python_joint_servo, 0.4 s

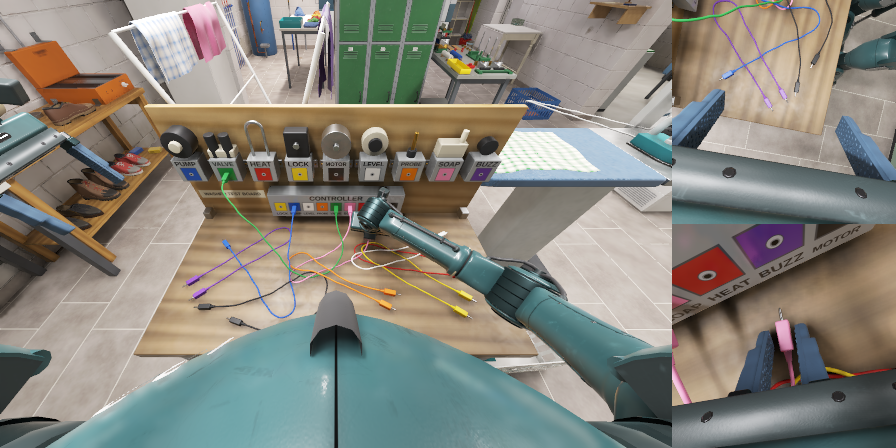R joints 43 18 -62 81 19 -78 65, 564 -108 23, 48 -10 -87, -20 -98 0, 23. L joints 51 82 -30 98 114 -104 -70, 380 404 326, 0 -44 -90, -100 0 0, 110. Torso joints 450. Base. Head 0 49. Camera 107 0 575, 66 0 -75, 0 -100 0
right.servo_j([0.756, 0.321, -1.074, 1.412, 0.328, -1.357, 1.138])
right.gripper.move(0.023)
left.servo_j([0.888, 1.434, -0.531, 1.704, 1.982, -1.807, -1.217])
left.gripper.move(0.110)
torso.move(0.450)
base.move(0.000, 0.000, 0.000)
head.move(0.000, 0.851)

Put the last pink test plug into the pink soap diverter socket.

right.servo_j([0.751, 0.315, -1.076, 1.389, 0.322, -1.335, 1.135])
